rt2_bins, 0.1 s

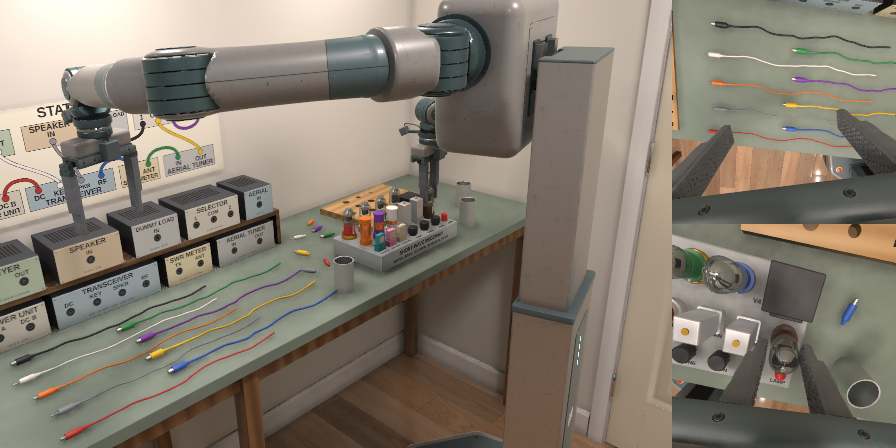R 349 -410 942, 0 0 -100, -17 -99 0, 41. L 653 501 1143, 0 0 -100, 0 -100 0, 128. Base. Camera -340 1255 1577, 49 -79 -37, -86 -51 -3

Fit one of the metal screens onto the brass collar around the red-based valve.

0 128 129 139 128 128 128 174 128 128 128 128 128 128 0 128 128 128
